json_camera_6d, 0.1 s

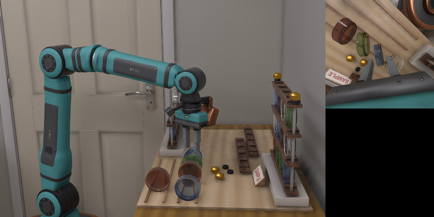R 100 127 1457, 3 97 23, -67 -15 73, 36. Camera 560, -3 -97 -23
{"arm": {"position": [0.100, 0.127, 1.457], "rotation": [-0.740, 0.180, -0.648, -0.672, -0.150, 0.725], "gripper": 0.036}}

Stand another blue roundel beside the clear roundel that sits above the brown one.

{"arm": {"position": [0.101, 0.162, 1.466], "rotation": [-0.740, 0.180, -0.649, -0.672, -0.150, 0.725], "gripper": 0.036}}
